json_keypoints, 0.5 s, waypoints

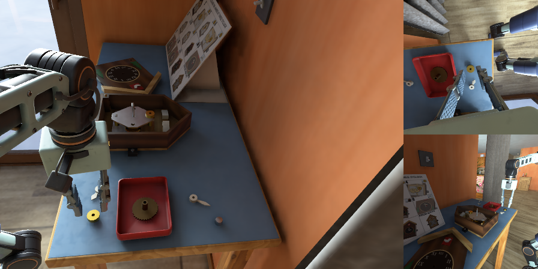R 377 -28 55, -1 0 -100, -100 1 1, 34. Camera 426 -377 540, 32 68 -66, 94 -32 13
{"arm": {"points": [377.5, -27.8, 174.6, 403.8, -28.6, 54.4, 349.4, -27.9, 54.8]}}

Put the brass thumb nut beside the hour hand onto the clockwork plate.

{"arm": {"points": [377.9, -28.3, 145.9, 404.1, -29.2, 25.7, 349.7, -28.4, 26.1]}}
